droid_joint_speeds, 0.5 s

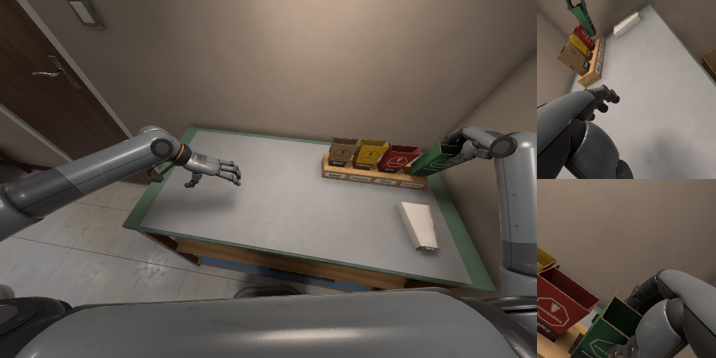R joints -9 46 32 111 48 -68 3, 494 -580 225, 24 -5 -97, 95 -18 24, 30, tips 17 20 124, 25 66 125, 6 66 125, -14 66 121. L joints 34 73 -44 120 98 -57 -42, 474 167 125, 0 1 -100, -9 100 1, 96, tips 17 37 106, 32 -130 107, 6 -131 107, -20 -131 104. Torso joints 666. Base. Camera 123 -4 631, 59 -2 -81, -4 -100 0

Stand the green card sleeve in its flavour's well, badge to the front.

[0.04, -0.03, -0.03, -0.07, -0.02, 0.11, -0.04, 0.85, 0.000, 0.000, 0.000, 0.000, 0.000, 0.000, 0.000, 0.000, 0.000, 0.000, 0.000, 0.000, 0.00, 0.00, 0.00, 0.00, 0.00, 0.00, 0.00, 0.00, 0.000, 0.000, 0.000, 0.000, 0.000, 0.000, 0.000, 0.000, 0.000, 0.000, 0.000, 0.000, 0.000, 0.000, 0.000, 0.000]
